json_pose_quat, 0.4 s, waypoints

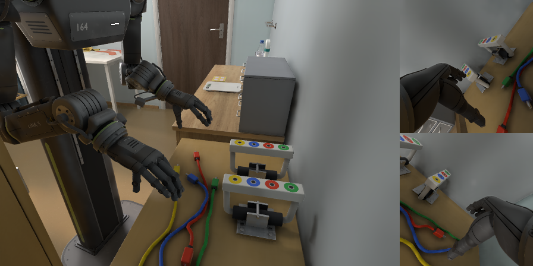R 429 -244 934, 26 -6 -96, 96 8 26, 81, tips 13 -10 103, 18 89 104, 3 90 105, -11 90 102, -24 88 86. L 373 45 929, 32 16 -93, -95 3 -32, 81, tips 13 10 103, 18 -89 104, 3 -90 105, -11 -90 102, -24 -88 86. Base. Camera 639 -521 1246, -34 80 -49, 92 40 0
{"right": {"position": [0.429, -0.244, 0.934], "rotation": [0.118, 0.674, 0.726, 0.068], "gripper": 0.081, "thumb": [0.013, -0.010, 0.103], "index": [0.018, 0.089, 0.104], "middle": [0.003, 0.090, 0.105], "ring": [-0.011, 0.090, 0.102], "little": [-0.024, 0.088, 0.086]}, "left": {"position": [0.373, 0.045, 0.929], "rotation": [0.172, -0.694, 0.697, -0.057], "gripper": 0.081, "thumb": [0.013, 0.010, 0.103], "index": [0.018, -0.089, 0.104], "middle": [0.003, -0.090, 0.105], "ring": [-0.011, -0.090, 0.102], "little": [-0.024, -0.088, 0.086]}, "base": [0.000, 0.000, 0.000]}

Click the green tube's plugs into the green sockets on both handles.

{"right": {"position": [0.429, -0.244, 0.896], "rotation": [0.118, 0.674, 0.726, 0.067]}, "left": {"position": [0.374, 0.044, 0.891], "rotation": [0.172, -0.692, 0.699, -0.060], "middle": [0.003, -0.089, 0.105]}}
